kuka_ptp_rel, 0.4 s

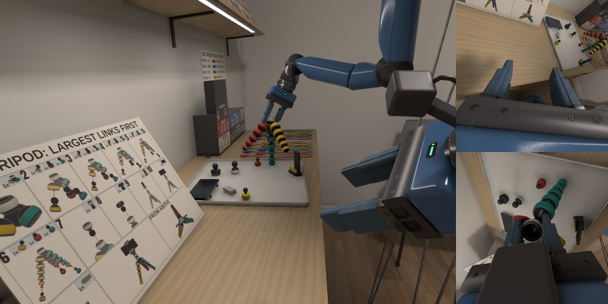R joints 48 -6 111 26 -89 43, 396 -418 993, 48 12 -87, -88 -1 -48, 33. L joints 43 3 92 60 -103 117, 448 305 1024, 44 -75 -50, -62 -65 43, 60. Torso joints 845. Base. Camera 589 592 1167, -3 -96 -26, -100 5 -8

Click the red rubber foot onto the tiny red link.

R: PTP_REL {A1 -4.57, A2 4.57, A3 7.53, A4 -8.18, A5 -12.03, A6 1.29}
R: GRIP(0.0)
L: PTP_REL {A1 0.54, A2 0.03, A3 -0.20, A4 0.15, A5 -0.37, A6 -0.41}
SET_base({forward 0.2, left -0.3, turn_left 0.00})
